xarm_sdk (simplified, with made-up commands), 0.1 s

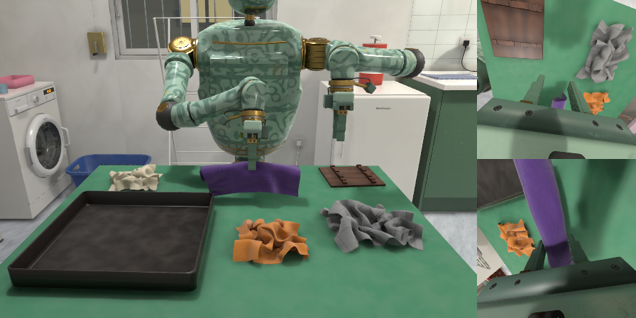R 510 26 96, 40 0 -91, -91 -3 -40, 42. L 457 267 173, 17 0 -99, 99 0 17, 46. Base. Camera 1461 57 479, -93 -7 -36, -7 100 -1
right.set_servo_cartesian([509.9, 26.1, 95.8, -156.1, -0.6, -88.3])
right.set_gripper_position(326)
left.set_servo_cartesian([456.7, 267.0, 172.7, 170.2, 0.2, 90.3])
left.set_gripper_position(359)
base.move(0.0, 0.0, 0.0)

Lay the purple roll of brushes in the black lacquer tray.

right.set_servo_cartesian([512.6, 16.5, 108.8, -152.7, -0.6, -88.5])
right.set_gripper_position(313)
left.set_servo_cartesian([456.7, 266.9, 172.6, 170.2, 0.1, 90.3])
base.move(0.0, 0.1, 0.0)
